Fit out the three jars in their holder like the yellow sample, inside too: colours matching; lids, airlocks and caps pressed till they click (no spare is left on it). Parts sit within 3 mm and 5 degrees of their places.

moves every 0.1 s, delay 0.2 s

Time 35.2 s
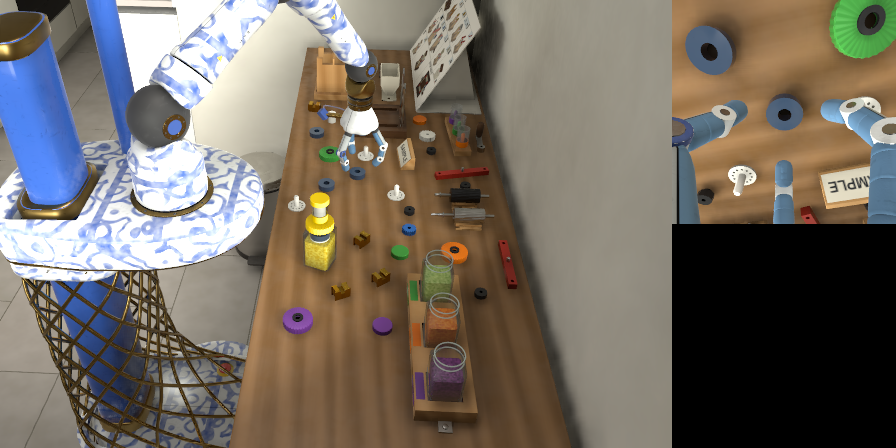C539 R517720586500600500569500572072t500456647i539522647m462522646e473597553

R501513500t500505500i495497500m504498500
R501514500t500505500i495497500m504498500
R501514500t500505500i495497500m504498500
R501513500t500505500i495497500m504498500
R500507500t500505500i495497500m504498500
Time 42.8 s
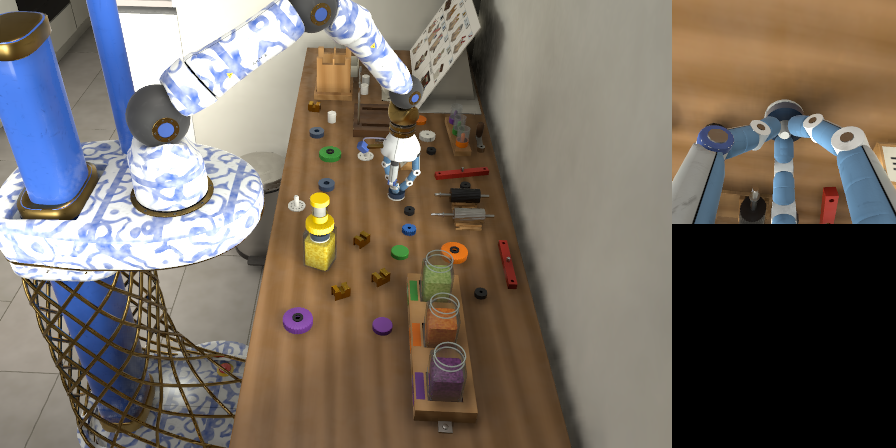C539 R540725564500600500540500592008t500489646i511506647m490506647e489604537

Rt500509496
R500498500i488491493m510494494
R500489500
R500477498
R502467486
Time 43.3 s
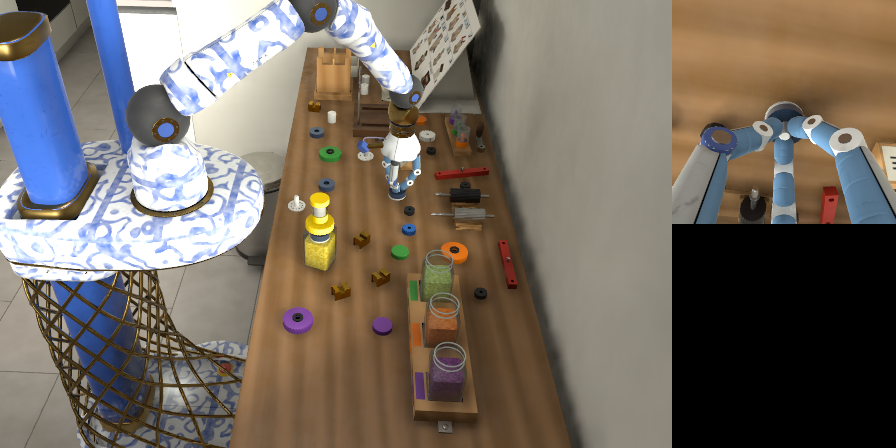C539 R540724564500600500540500592007t500490646i510507647m489506646e489604537

R504464473e489473483
R505469460i487490492m511494494
R506477453t500510495i485491491m513494492
R507482449t500510495i482495491m516492491
R507484448i481497490m517492490
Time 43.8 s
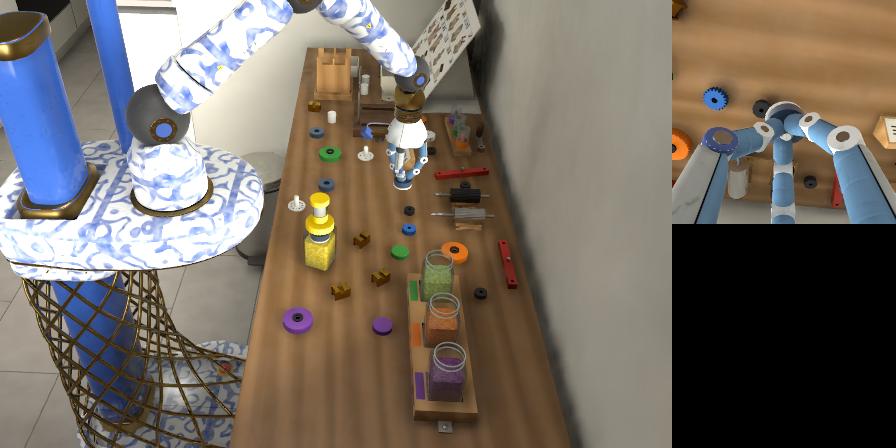C539 R542708551500600500540500592006t500491646i511502647m488506647e485592530

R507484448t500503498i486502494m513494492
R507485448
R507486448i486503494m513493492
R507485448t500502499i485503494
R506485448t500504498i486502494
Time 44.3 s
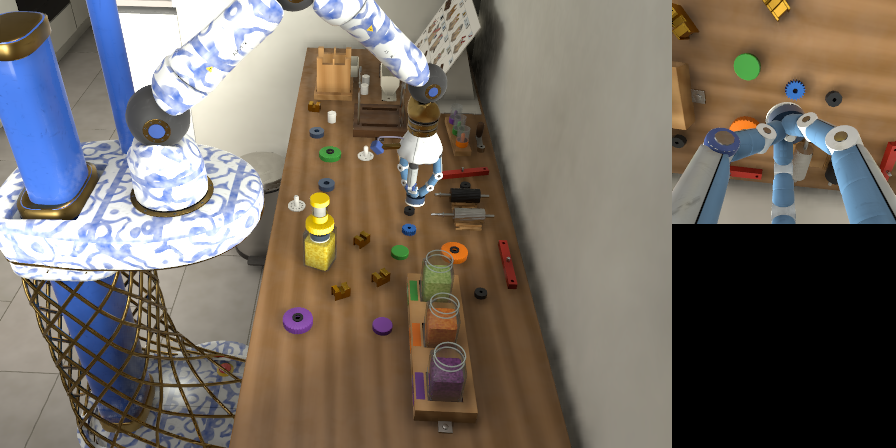C539 R545699520500600501540500592003t500494644i510502646m489505646e483584511

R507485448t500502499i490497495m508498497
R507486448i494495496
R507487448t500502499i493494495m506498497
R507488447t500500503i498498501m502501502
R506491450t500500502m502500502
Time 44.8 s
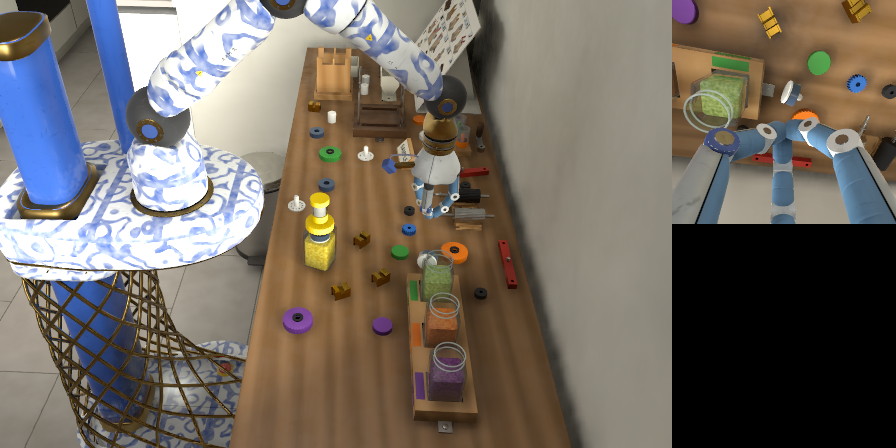C539 R548692494500600501540500592000t500494644i507504646m491504645e481583500

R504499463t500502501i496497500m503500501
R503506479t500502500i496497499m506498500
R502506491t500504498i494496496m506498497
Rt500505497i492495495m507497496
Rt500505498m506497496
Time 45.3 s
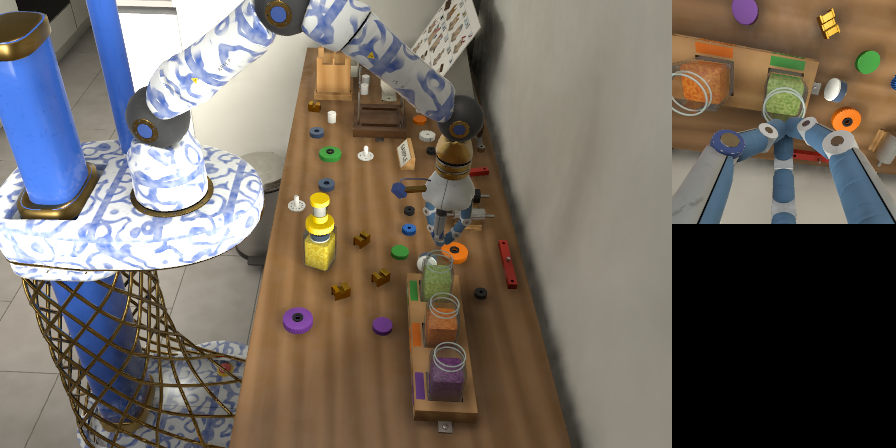C539 R550690474499600501540500592000t500494647i507504649m492504648e482585489

R500499500
R500492500t500498500i499499498m500500499
R500483502500501500500t500480501i514508500m486509500
R500488508500507500500t500467500i527515500m475515500
R500501516500514500500t500470500i527515500m475515500
R501512520500517500500t500483499i518510499
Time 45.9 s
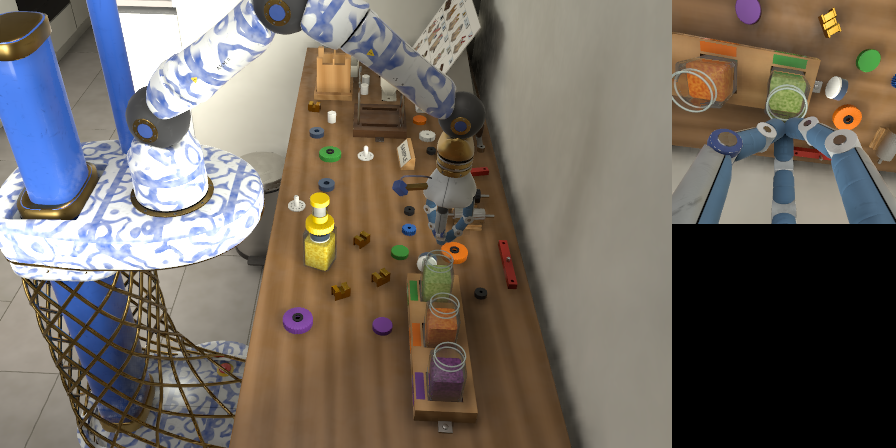C539 R550687474500600500541500591006t500489647i509506647m490506647e481584489

R501517521500518500500t500494499
R500519521500518500500
R500519521500518500500
R501519521500518500500
R501519521500518500500
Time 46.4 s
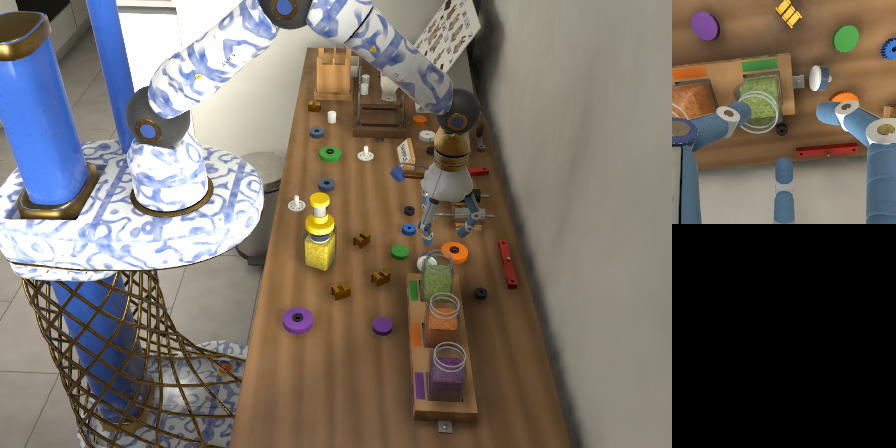C539 R551693484500600500566500575065t500459647i535520647m465520647e484586496

R501519521500518500500
R500519521500518500500
R500519520500518500500
R501519520500518499500
R501519516500514499500
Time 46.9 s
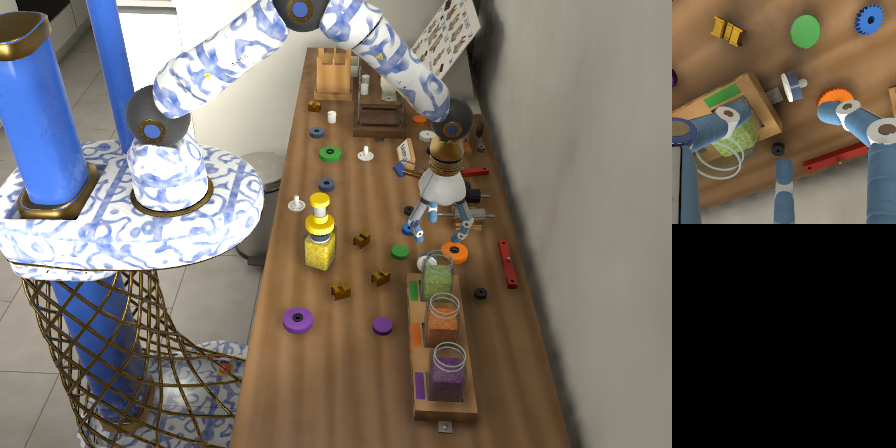C539 R551703496499600500588501548066t500459647i536521647m465521647e488590504

R500519511500509500500
R500513505500505500500
R500505502
hold
hold
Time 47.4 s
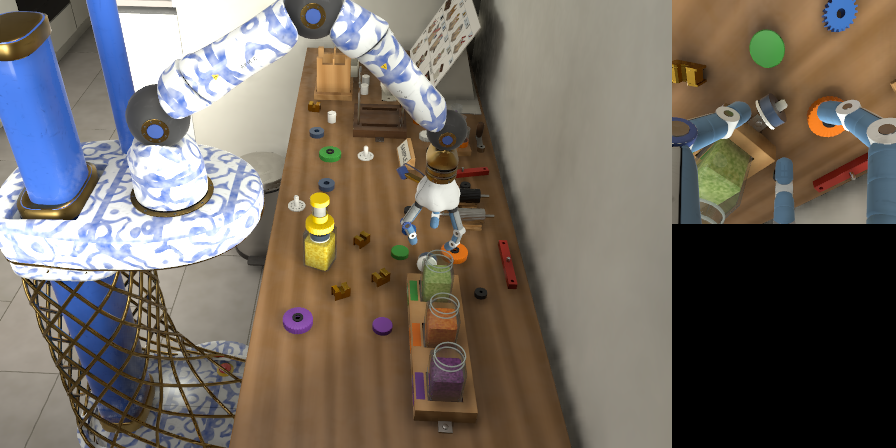C539 R552713503500600500596500527066t500459647i536521647m465521647e492595510

R500505500500499500500
R500511500
R500514500500499500500
R499515500
R499515499500499500500
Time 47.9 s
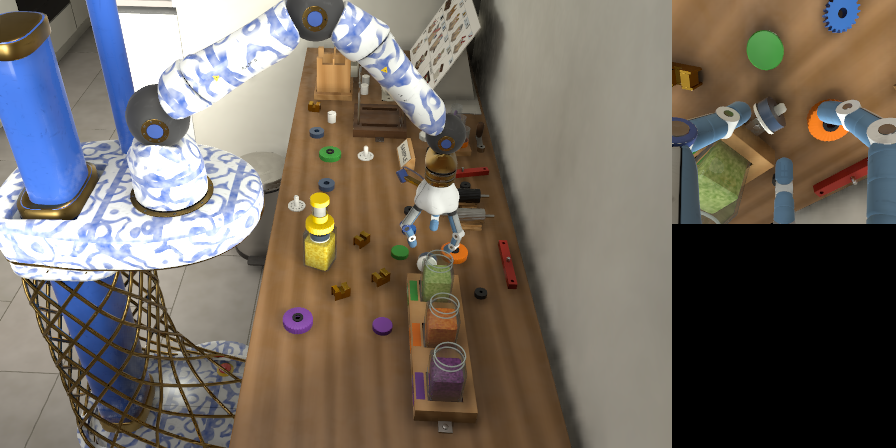C539 R552716503500600500596500528066t500459647i536521647m465521647e493597510

R499515500
R500515500
R500513500
R500507500
R500502500
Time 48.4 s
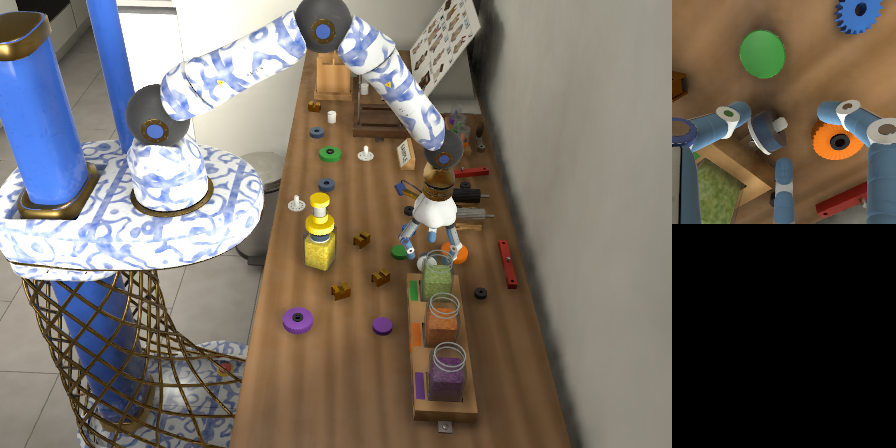C539 R552724503500600500596500529066t500459647i536521647m465521647e496602509

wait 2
Rt500503500i497499500m503498500
R500499500t500502499m503498499
Rt500506499i493496498m507495498
Rt500503500i497498500m502498500
Rt500503500i497498499m503498499
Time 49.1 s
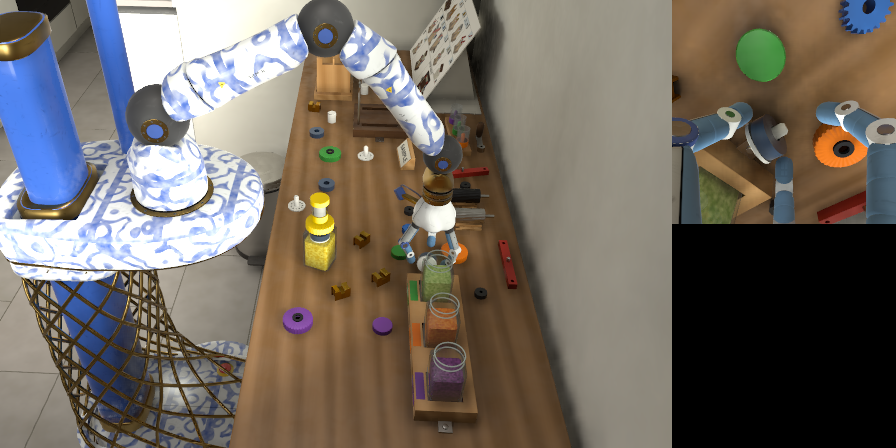C539 R551726503500600500596500529062t500461646i534520647m467520647e496603509

Rt500500501i501500501m499501501
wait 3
Rt500505501m503498501
Rt500503501m502499501
Rt500503501m502499501
Rt500503501m502499501
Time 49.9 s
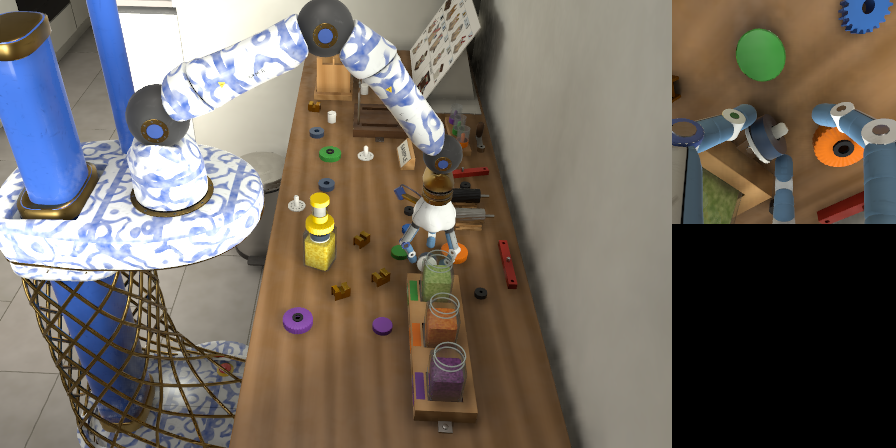C539 R551726503500600500596500529054t500467647i532518647m470517647e496603509

Rt500503501m502499501
Rt500503501m502499501
Rt500503501m502499501
Rt500503501m502499501
Rt500503501m502498501
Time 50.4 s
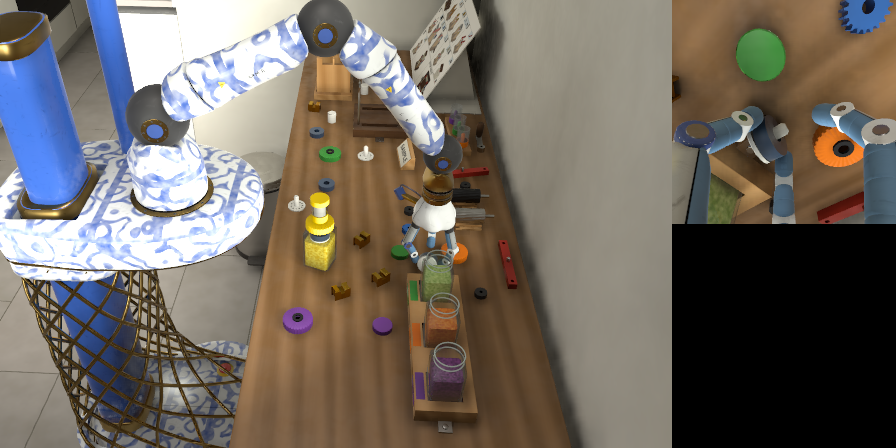C539 R551726503500600500596500529049t500471649i532518647m472516649e496603509

Rt500504501m502498501
hold
Rt500504500
R500499500t500506500m502497501
R500490500t500506499
R500478499
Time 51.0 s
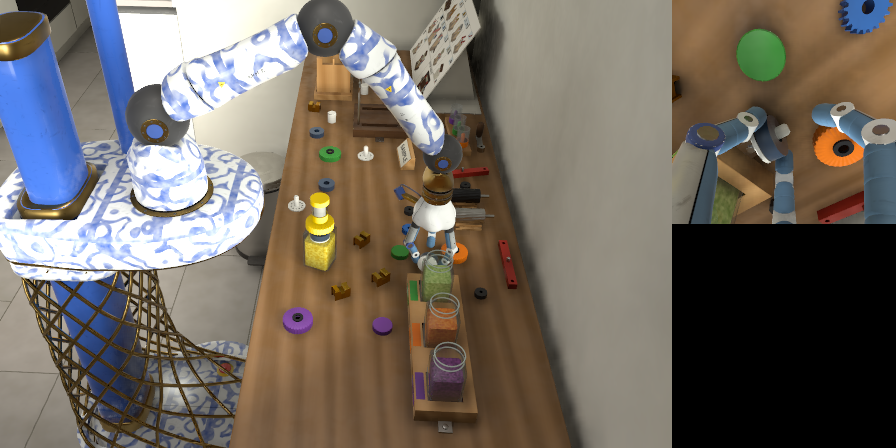C539 R551726503500600500596500529047t500474651i532518647m473516651e496603509

R497467497
R494461493
R489460487
R485463482
R481466479
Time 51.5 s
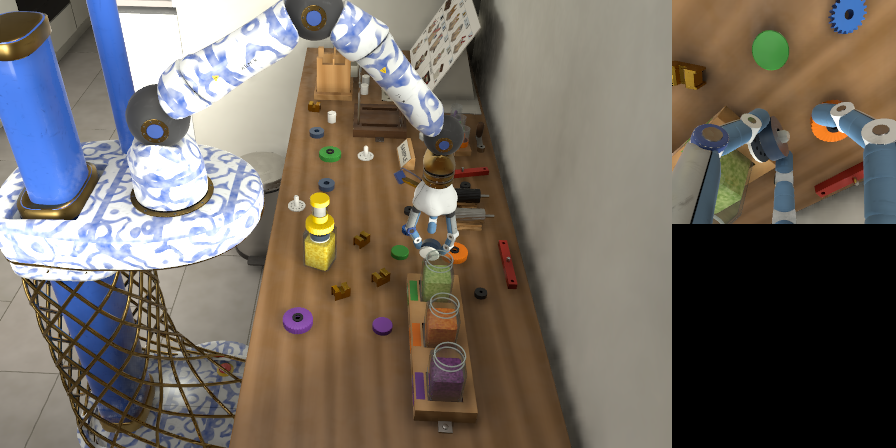C539 R550711501500600500596500529047t500476651i532518647m471517652e488591508

R479471477
R476480473
R473490469
R472501468
R473511469
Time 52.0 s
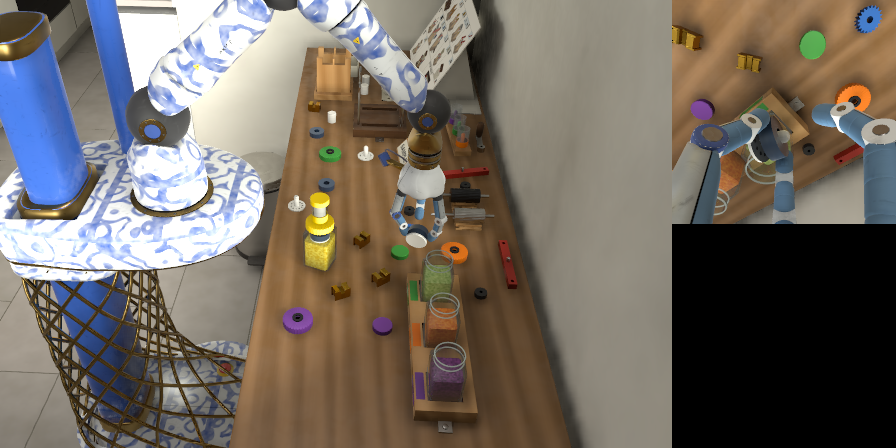C539 R540696490500600500596500529047t500476651i532518647m471517652e479580503

R474516470
R474518470
R474519470
R474520470500501500500
R474519470
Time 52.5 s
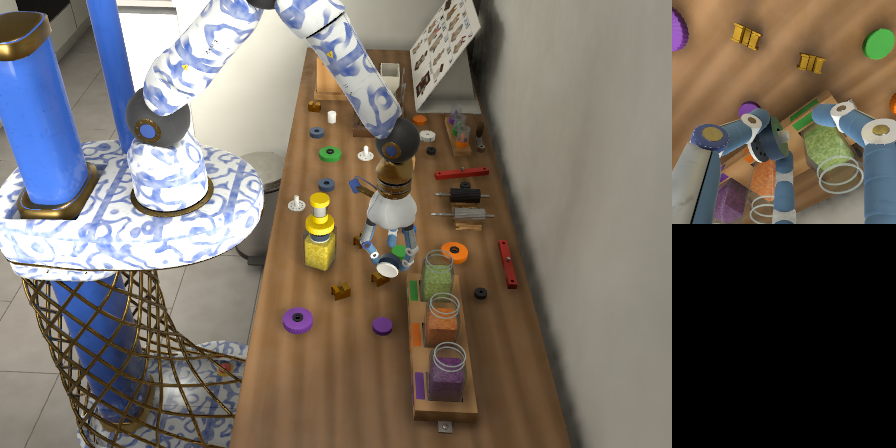C539 R524702474500600500596500529047t500476651i532518647m471517652e475577494

R474519470
R476522472
R478524476
R487525485
R495523494
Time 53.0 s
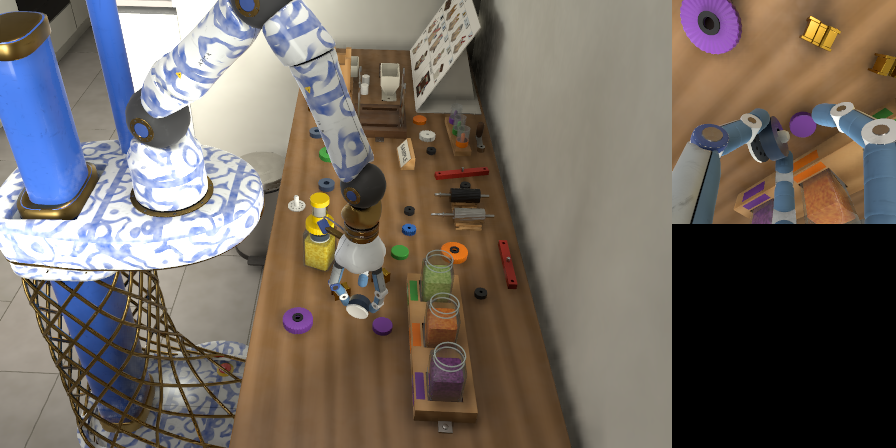C539 R510713458500600501596500528047t500476651i532518647m471517652e474581481

R499514499
hold
hold
hold
R500501498502500499500
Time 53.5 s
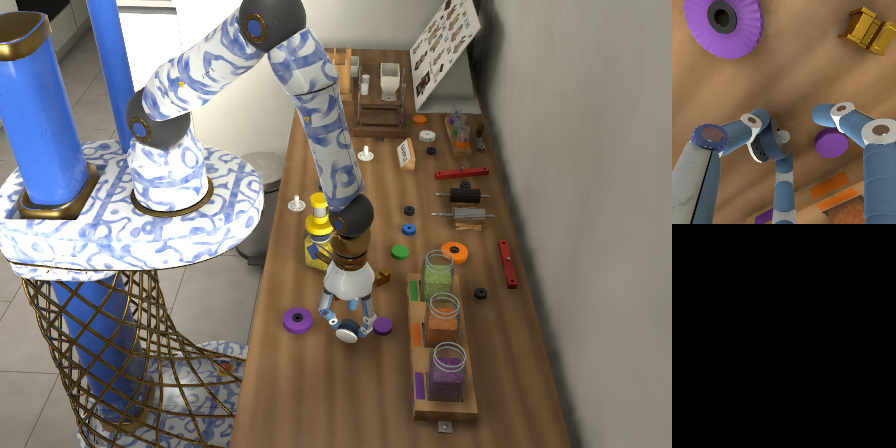C539 R506722454500600500596500528047t500476651i532518647m471517652e478586475

R499502497506500498500
R498502495511500497500e486505470
R498500493514500495500
R497499493516500494500
R497498492517500494500
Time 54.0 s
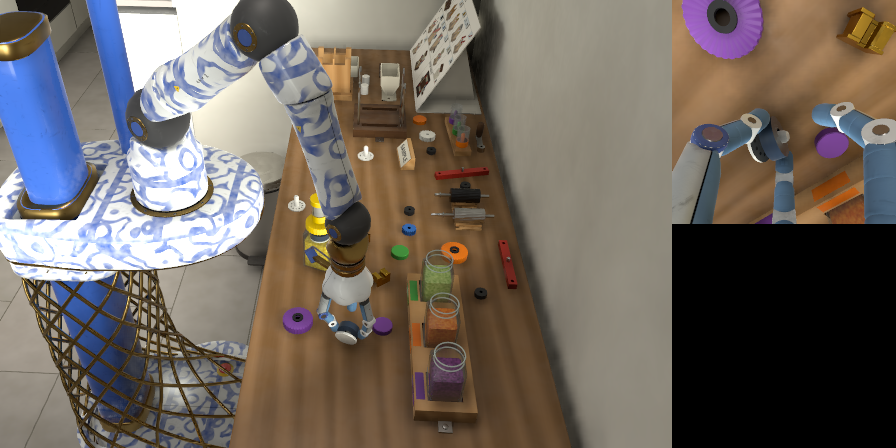C539 R506723453503600509596495528047t500476651i532518647m471517652e474587468

R497498491518500494500
R497499491518500494500
R497500491518500494500
R497500491518500493500
R497500491518500493500
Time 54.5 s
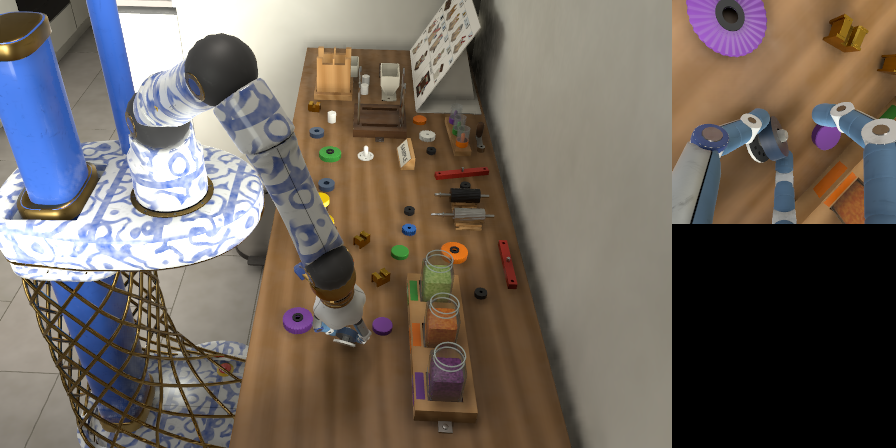C539 R505722450513591539594476523047t500476651i532518647m471517652e461595447

R497501492518500494500
R497502492518500494500
R497503492518500494500
R497503492517500494500
R497504493515501494500
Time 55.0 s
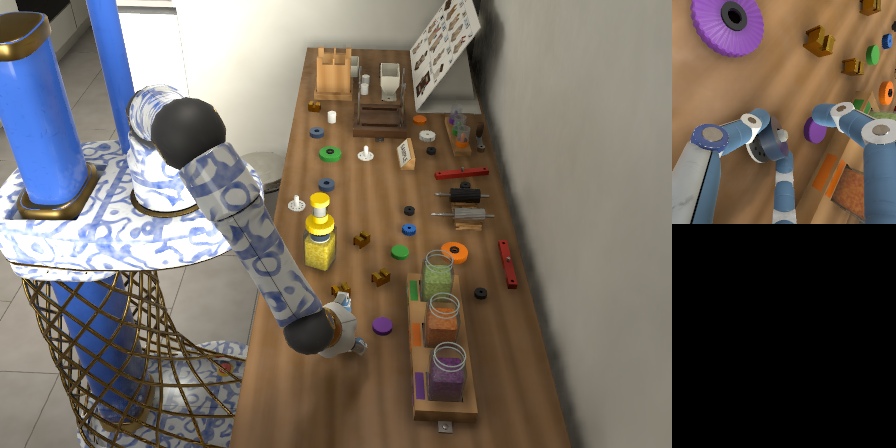C539 R504722446524569569590457511047t500476651i532518647m471517652e450615429

R498504495512501496500
R499502497509500497500
R500501499505500498500
hold
R500500500
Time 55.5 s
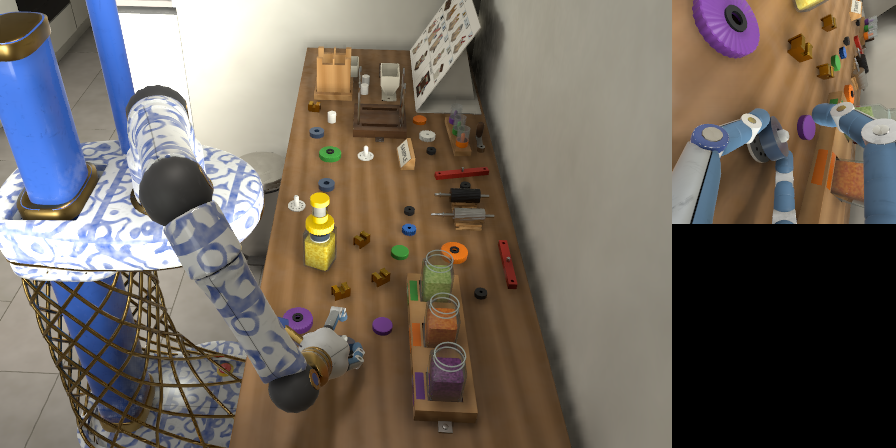C539 R503723443529549582586449500047t500476651i532518647m471517652e446628424

hold
hold
hold
R500501499
R499503497
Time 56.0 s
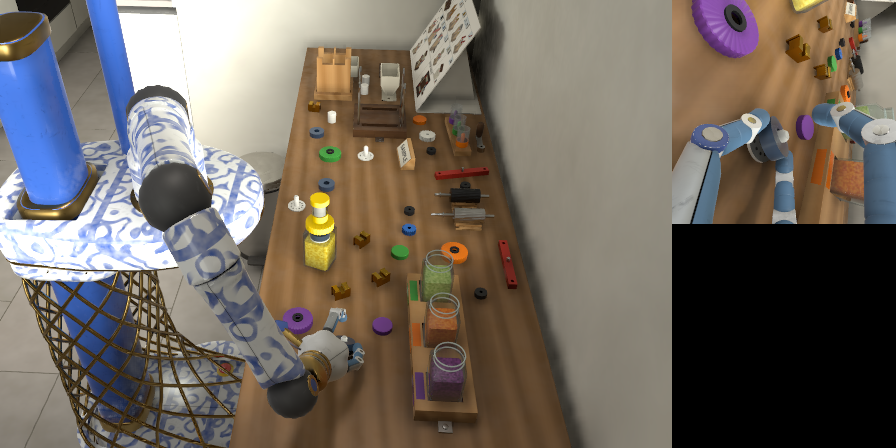C539 R503723443530549582586448500047t500476651i532518647m471517652e446628424

R499503497
R499503498498500501500
R499502500496500502500
R500502501494500502500
R500502501491500503500
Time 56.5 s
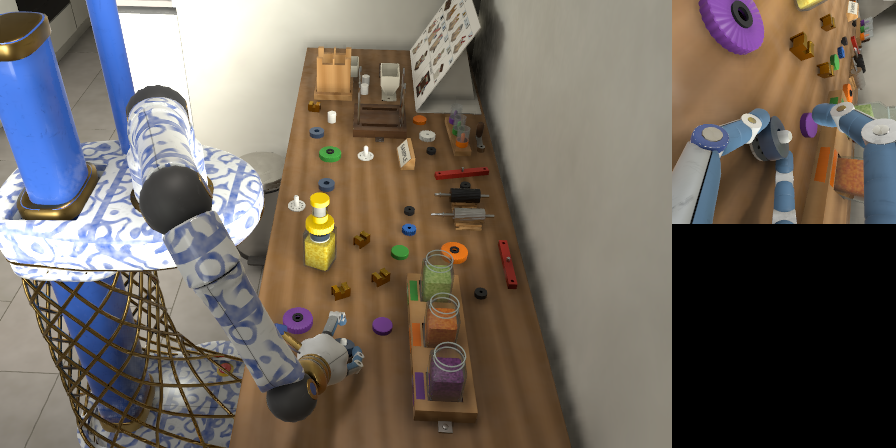C539 R502724442529550582586449500047t500476651i532518647m471517652e446629424

R501501502489500504500
R501501503487500504500
R501501503485500505500
R501500504484500506500
R502500504483500506500
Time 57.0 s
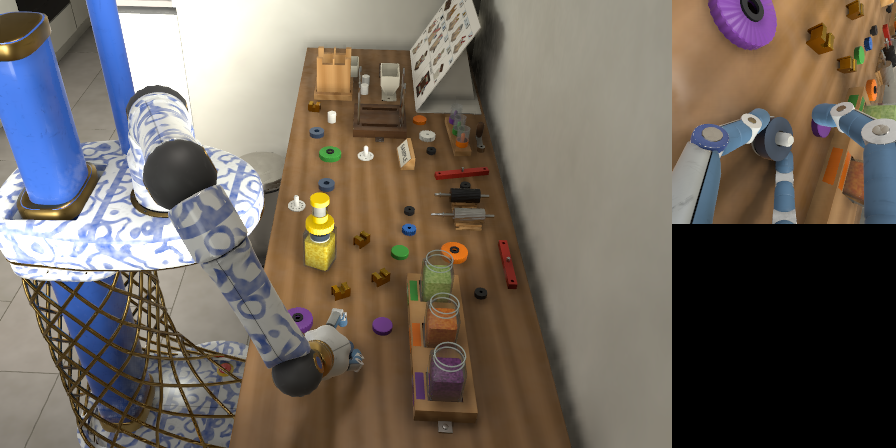C539 R502726443525567570589456510047t500477651i532518647m471518652e450616429

R502500504482500506500
R501500504482499506500
R501501504483500507500
R502501504483500507500m502494499
R502502504482500506500m501493499
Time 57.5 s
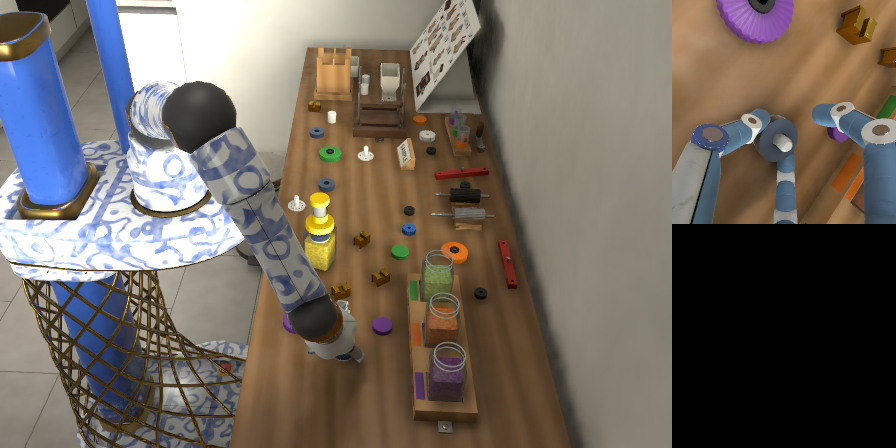C539 R503727444516588545593472522046t500477651i532518647m472519652e459601441

R501502505482500506500m500493500
R501502504483500507500m499494500
R501502504483500507500
R501502504485500506500
R501502503488500504500t500503499m499494500
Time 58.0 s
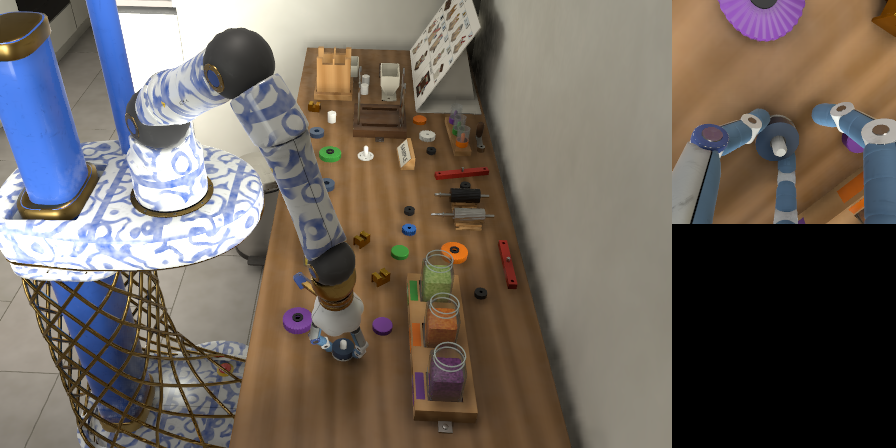C539 R503727445507598517596489527046t500477651i532518647m473519652e469593455

Rm501495499
R500501500498500502500
Rm503496499
hold
Rt500497499i503502500m498501500
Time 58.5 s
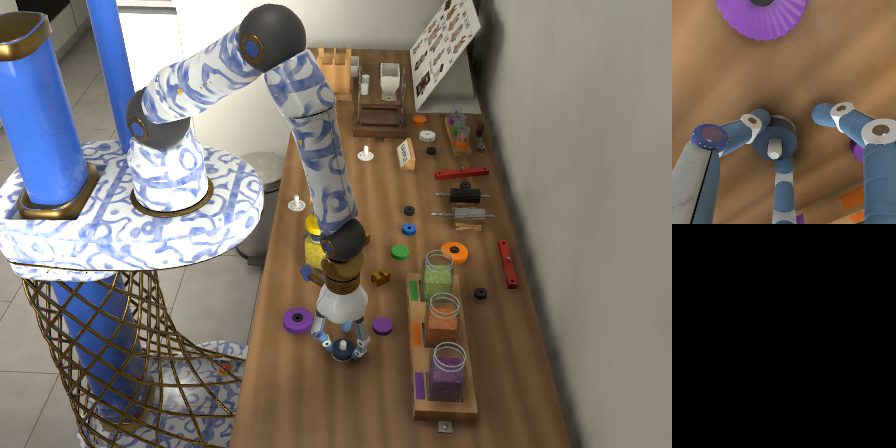C539 R503728446500600500596500528047t500477651i532518647m470518652e478591469

Rm498502499
Rt500497499
Rt500497499m497501499
Rt500497499m497501500
Rt500497499m499500500
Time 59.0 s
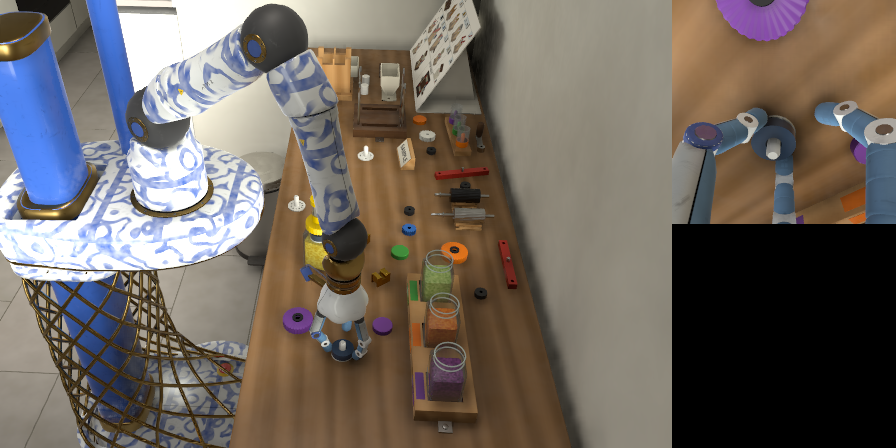C539 R504728446500600500596500528052t500474650i534520647m469519651e479591469

Rt500497499m498501499
Rt500497499m498501499
Rt500497499
Rt500497499m498501499
Rt500496499m498501499
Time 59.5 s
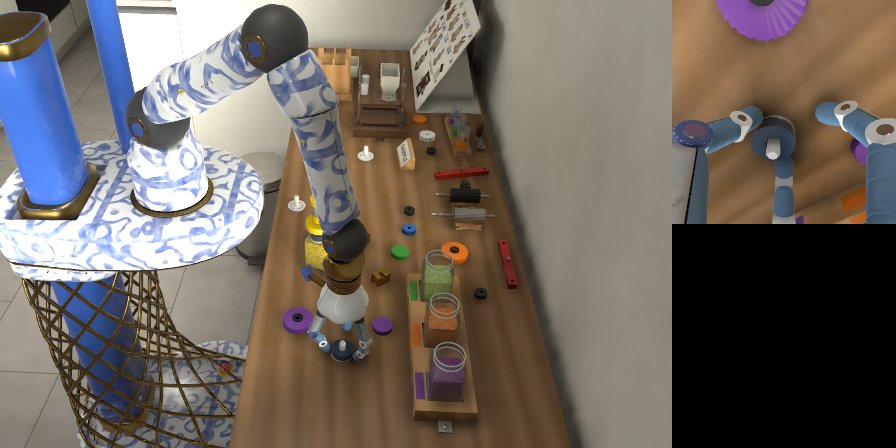C539 R504728446500600500596500528057t500469648i534520647m466519650e479591469

Rt500496499m498501499
Rt500495500m498501499
R500499500t500504500i497498500m509495497
R500494499i495497500
R501489497
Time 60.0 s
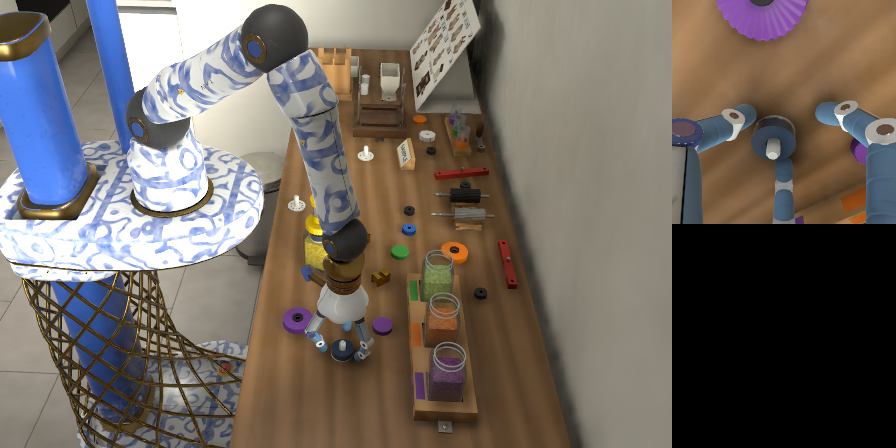C539 R504728446500600500596500528063t500463647i534520647m464521649e479591469

R502491492i495497500
R502496489t500504499i496498499m504498499
R502499492t500501500i498499500m501500500
hold
hold
